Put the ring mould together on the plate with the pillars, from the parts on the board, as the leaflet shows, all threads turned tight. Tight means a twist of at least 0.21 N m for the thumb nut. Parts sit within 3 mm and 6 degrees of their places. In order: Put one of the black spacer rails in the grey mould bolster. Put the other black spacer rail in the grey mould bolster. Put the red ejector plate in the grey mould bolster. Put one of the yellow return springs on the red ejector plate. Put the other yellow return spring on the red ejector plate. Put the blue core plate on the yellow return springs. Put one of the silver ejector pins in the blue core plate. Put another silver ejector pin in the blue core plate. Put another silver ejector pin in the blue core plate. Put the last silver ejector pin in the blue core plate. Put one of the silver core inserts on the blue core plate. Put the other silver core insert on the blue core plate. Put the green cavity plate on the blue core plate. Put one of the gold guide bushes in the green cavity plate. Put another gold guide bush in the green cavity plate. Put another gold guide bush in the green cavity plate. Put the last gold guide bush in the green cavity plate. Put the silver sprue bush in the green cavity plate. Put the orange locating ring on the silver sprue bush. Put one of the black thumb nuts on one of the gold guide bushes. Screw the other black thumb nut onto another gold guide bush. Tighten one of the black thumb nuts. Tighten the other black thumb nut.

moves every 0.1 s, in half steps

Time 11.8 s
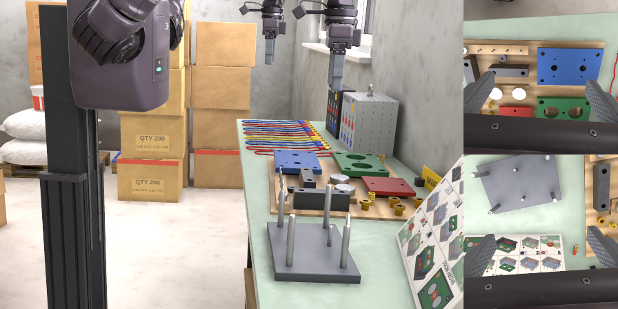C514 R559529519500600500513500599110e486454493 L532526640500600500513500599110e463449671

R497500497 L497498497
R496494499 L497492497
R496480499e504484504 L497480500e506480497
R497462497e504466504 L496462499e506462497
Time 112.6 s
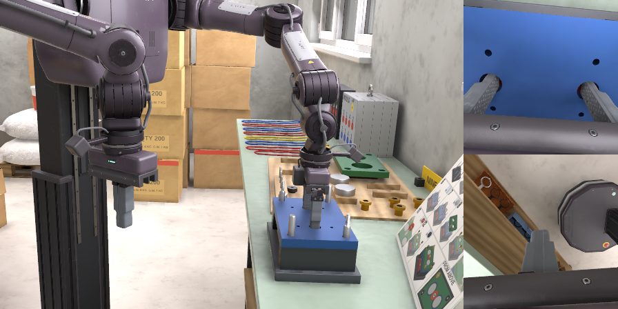C514 R460582445501600500414500552000e394485426 L549602503500600500499500400100e533498568

hold
hold
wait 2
L499466504
L499434507499500501460
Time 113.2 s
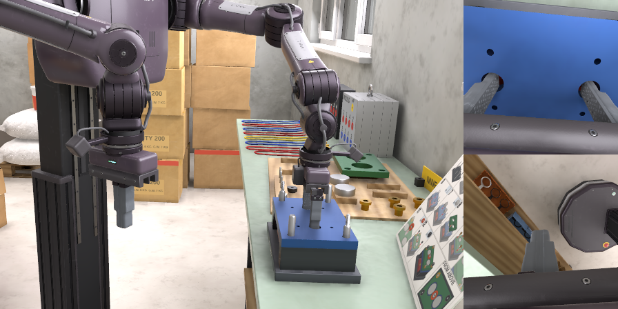C514 R460582445500600500414500552000e394485426 L549600504500600500499500400100e534496569

L497422520499500501460e513452527
L496434541500500500460
L496452569500500500460
L495472593500500500460
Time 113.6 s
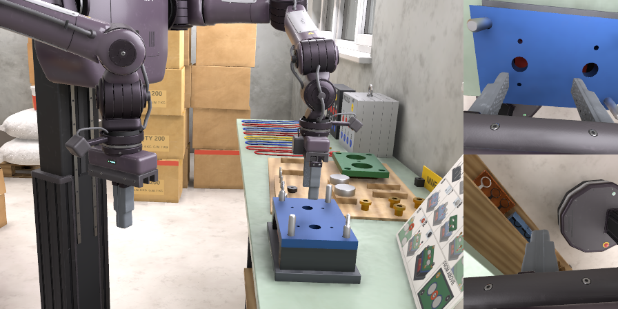C514 R460582445501600500414500552000e394485426 L548586512500600499499499400069e538487580

L493488605500500500460
L493498608500500500472
L494504606
L494508603
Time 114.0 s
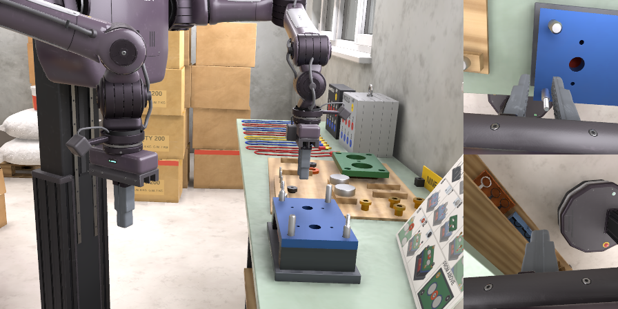C514 R460582446501600500414500552000e394485426 L547585535500600499499499400027e539486603

L491512603e485498586
L491514603
L494514603
L493516605
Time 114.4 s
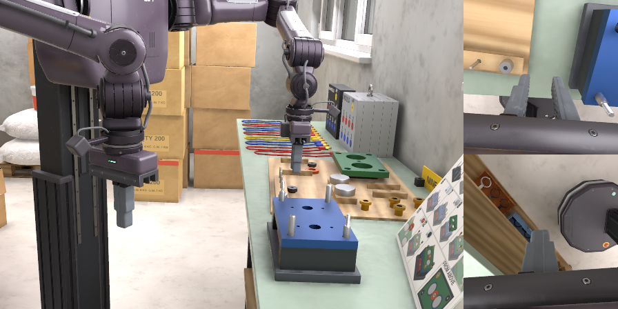C514 R460582445500600500414500552000e393486426 L546587554500600499499499400027e534486624

L494518603
L493520602
L493520602
L491520601
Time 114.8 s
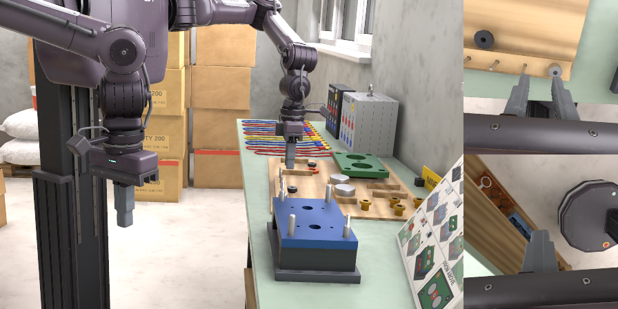C514 R460582446500600500414500552000e394486426 L545591577500600499499499400027e523489643

L491520601
L493522599
L494520589
L495516574
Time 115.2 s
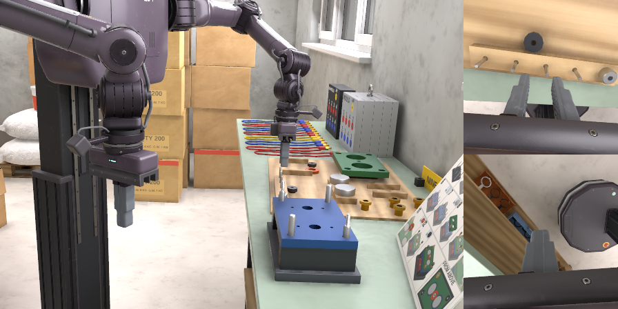C514 R460582446500600500414500552000e394486426 L544597601500600499499499400027e509492657

L496512552
L498508534
L497502517
hold
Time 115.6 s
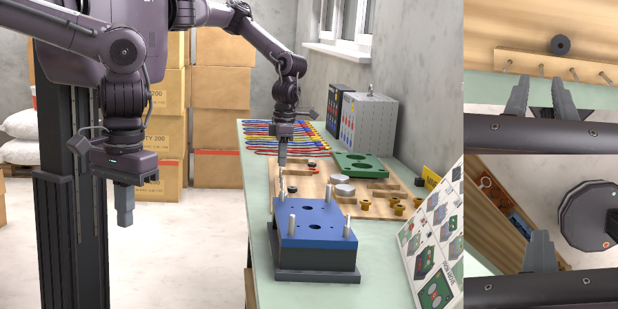C514 R460582446500600500414500552000e394486426 L543599609500600499499499400027e504493660

hold
hold
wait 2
L497500497
hold
